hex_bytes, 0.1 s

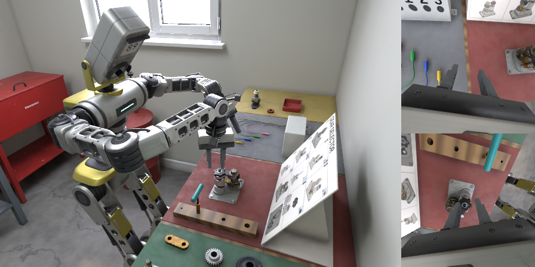R 33 533 729, 0 100 0, -100 0 -9, 32. L 128 575 1001, 44 84 -32, -59 -1 -81, 46. Camera 680, -2 50 87, 100 3 0

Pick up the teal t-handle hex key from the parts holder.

82E83B7E0801800637B4B800800800800800800944
